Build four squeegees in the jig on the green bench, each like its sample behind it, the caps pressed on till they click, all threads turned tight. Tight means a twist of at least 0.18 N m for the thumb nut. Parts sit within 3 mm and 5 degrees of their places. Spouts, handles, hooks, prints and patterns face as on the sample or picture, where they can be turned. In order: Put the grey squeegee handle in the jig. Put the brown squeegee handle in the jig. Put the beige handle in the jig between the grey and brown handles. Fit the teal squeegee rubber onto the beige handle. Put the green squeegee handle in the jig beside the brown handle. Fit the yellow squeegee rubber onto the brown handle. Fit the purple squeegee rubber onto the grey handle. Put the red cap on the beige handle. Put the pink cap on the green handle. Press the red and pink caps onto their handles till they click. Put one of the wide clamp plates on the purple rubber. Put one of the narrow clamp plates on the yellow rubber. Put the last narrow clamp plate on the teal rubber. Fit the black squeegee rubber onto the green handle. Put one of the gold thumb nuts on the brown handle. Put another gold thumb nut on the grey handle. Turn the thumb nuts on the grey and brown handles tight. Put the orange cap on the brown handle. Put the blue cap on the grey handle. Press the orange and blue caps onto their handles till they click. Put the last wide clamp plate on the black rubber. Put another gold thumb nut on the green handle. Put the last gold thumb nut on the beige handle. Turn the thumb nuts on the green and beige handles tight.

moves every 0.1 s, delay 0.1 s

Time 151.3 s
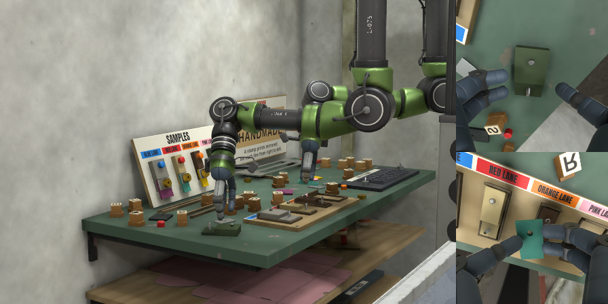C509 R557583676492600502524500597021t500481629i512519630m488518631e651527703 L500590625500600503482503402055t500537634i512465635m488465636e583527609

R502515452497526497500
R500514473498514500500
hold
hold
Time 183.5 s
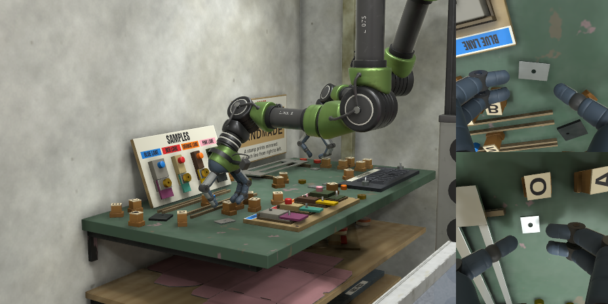C509 R583593828501600500582499442032t500475630i512524631m488524631e628518739 L501592652500600500421500439051t500534631i512467632m488467633e582527609

R500524498 L500525499
R500519499 L500519499501500500500
R500513499t500504500i500496500m500496500 L500514499t500496498i500504498m500504498
R500508499t500505500i500495500m500495500 L500509499t500495498i500505498m500505498
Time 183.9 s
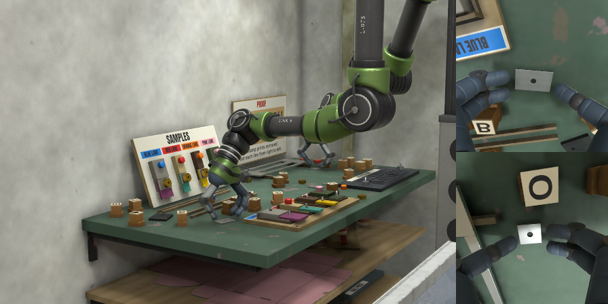C509 R583601828500600499582499442032t500475630i512524631m488524631e627517742 L501600652501600500421500439051t500534631i512467632m488467633e581527609

Rt500505500i500495500m500495500 L501506499
R501502498t500505500i500495500m500495500 Lt500496499i500505499m500505499
Rt500505500i500495500m500495500 L501502499i500505500m500505500
Rt500501500i500499500m500499500 Lt500500501i500505500m500505500
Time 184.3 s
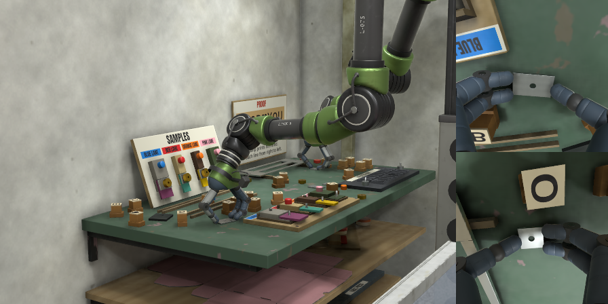C509 R583603828500600500582500442022t500480629i512519631m488519631e626516742 L501602651501600501421501439041t500529629i512472631m488472631e581527610

Rt500502499i500499499m500498499 Lt500498499i500501499m500501499
Ri500499499 Lt500496499i500501499m500501499
R500501498t500503499i500497499m500497499
R501494498 L501498499t500496500i500502500m500502500
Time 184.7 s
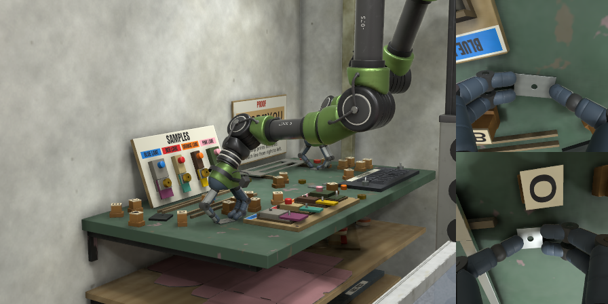C509 R583602828500600500582500442019t500482629i512518630m488518630e626516742 L501602651500600501421501439037t500528628i512474630m488474630e581527610

R501485498 L501492499t500496499
R501468498500499500500t500504499 L501484499i500503499m500504499
R500453492500497500500 L501475499t500495498i500505498
R499449473500490500500t500506497i500496498m500496498 L503466498500499500500m500505498
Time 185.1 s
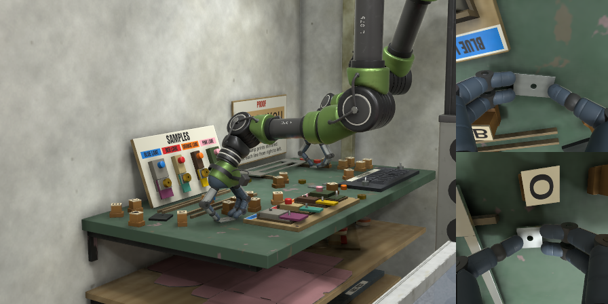C509 R583599828500600500582500442019t500481629i512517630m488517631e627518741 L501601652501600501421501439036t500527629i512474631m488474631e581527609

R497455449500483500500 L507459497500497500500t500494497m500506498
R495470428500477500500 L520459495500494500500
R494483415500474500500 L534464492500491500500
R493493408499472500500 L548476489499488500500
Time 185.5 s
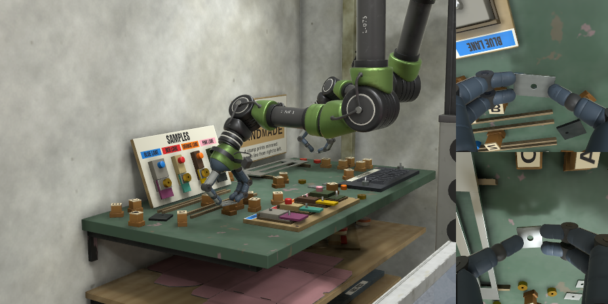C509 R582584816500600500589500455019t500482629i512517631m488517631e631523728 L503589651500600501422501437036t500527629i512474630m488474630e584527607

R493498406499472500500 L557487488499487500500
R494500405499472500500 L562495487499487500500
R493500405499473500500 L562499487500487500500
R493500405499473501500 L558503488500488500500
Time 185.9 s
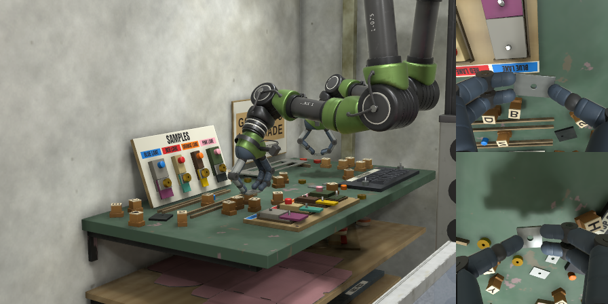C509 R579583786500600500599500484019t500482629i512517631m488517631e639527708 L520583648500600500432500427036t500527629i512474630m488474630e591526598

R493500406499472501500 L551508489500489499500
R493500406499472501500 L536514492500492499500
R494500406499472500500 L521517495
R494500406499472500500 L510513498
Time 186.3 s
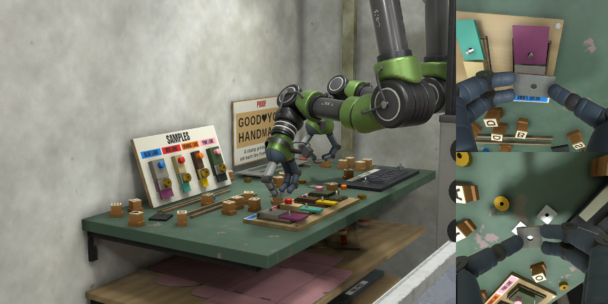C509 R576583756500600501599500515019t500482629i512517631m488517631e649527693 L537585644499600500441499419036t500527629i512474630m488474630e595523587

R494501406499472501500 L504507499
R493501406499473501500
R493501406499473501500
R494500406499473501500
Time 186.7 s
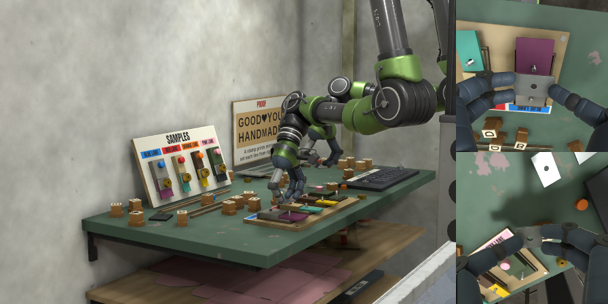C509 R573582726500600501590500544019t500482629i512517631m488517631e663524689 L539588643500600500443500418036t500527629i512474630m488474630e595522586

R494501406498472500500
R494502407498473500500
R494504412498474500500
R495512430499480501500t500507496i500495498m500495498
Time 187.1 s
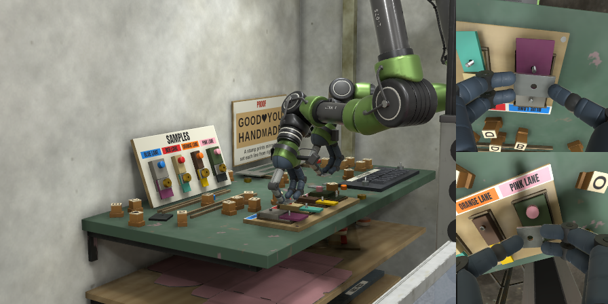C509 R571583696500600501572499569019t500482629i512517631m488517631e669523699 L539588643500600500443500418036t500527629i512474630m488474630e595522586

R497519451498486501500 L500500500
R499517473
R500511487499496500500
hold
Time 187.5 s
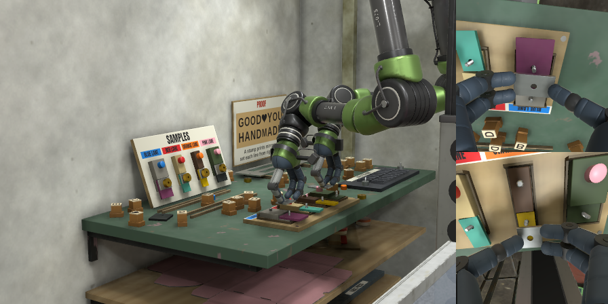C509 R569587678499600500558500581019t500482629i512517631m488517631e665524705 L539588643500600500443500418036t500527629i512474630m488474630e595522586

R501501498499499500500
hold
R500500500
hold
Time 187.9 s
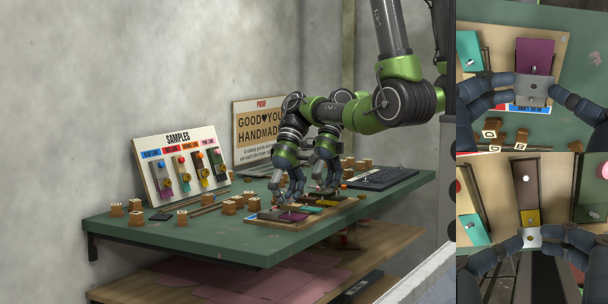C509 R569588677499600499557501582019t500482629i512517631m488517631e664525705 L539588643500600500443500418036t500527629i512474630m488474630e595522586

hold
R496502503500499499500 L505502497500498500500
R493504506500497498500 L508504495500497500500
R493507506 L508507495500497500500
